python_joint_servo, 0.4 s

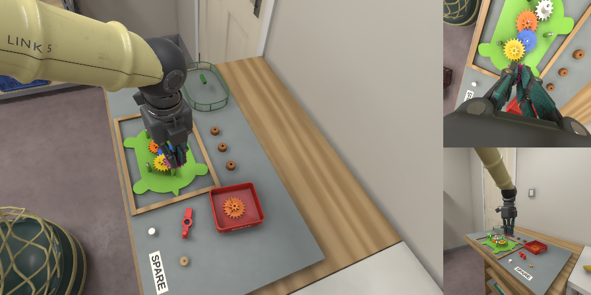R joints 151 12 9 99 -19 -54 100, 754 -241 118, 2 0 -100, 100 7 2, 10. Torso joints 462. Camera 667 -559 594, 32 49 -81, 88 -48 6
arm.servo_j([2.636, 0.214, 0.165, 1.732, -0.334, -0.938, 1.747])
arm.gripper.move(0.010)
torso.move(0.462)

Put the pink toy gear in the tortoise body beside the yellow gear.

arm.servo_j([2.641, 0.210, 0.162, 1.758, -0.328, -0.922, 1.757])
arm.gripper.move(0.003)
